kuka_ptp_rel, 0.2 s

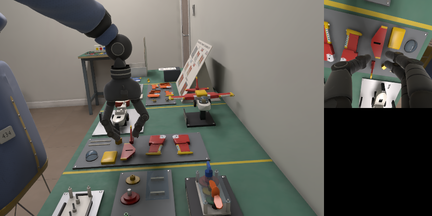R joints 145 26 -120 126 -59 38 -4, 560 -68 59, -2 -1 -100, -98 -19 2, 36, tips 0 -30 177, 15 28 178, -15 28 178. Torso joints 340. Base. Camera 728 -858 398, -6 95 -32, 100 4 -6

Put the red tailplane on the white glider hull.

PTP_REL {A1 -1.28, A2 -0.01, A3 -0.13, A4 0.47, A5 0.35, A6 -1.30, A7 0.43}
GRIP(36.1)
